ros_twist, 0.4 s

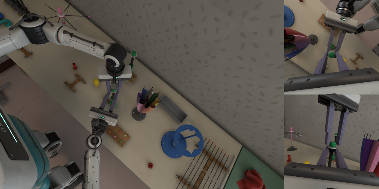R 511 17 201, 82 57 0, 57 -82 0, 27. L 508 15 240, 0 0 -100, -86 51 0, 37. Base. Camera 302 -236 935, 39 19 -90, 75 -63 19

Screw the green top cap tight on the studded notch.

right_twist: {linear: {x: 0.000, y: 0.000, z: 0.000}, angular: {x: 0.00, y: 0.00, z: 0.00}}
right_gripper: {position: 0.021}
left_twist: {linear: {x: 0.001, y: 0.000, z: 0.000}, angular: {x: -0.01, y: 0.01, z: 2.00}}
left_gripper: {position: 0.037}
cmd_vel: {linear: {x: 0.000, y: 0.000}, angular: {z: 0.000}}
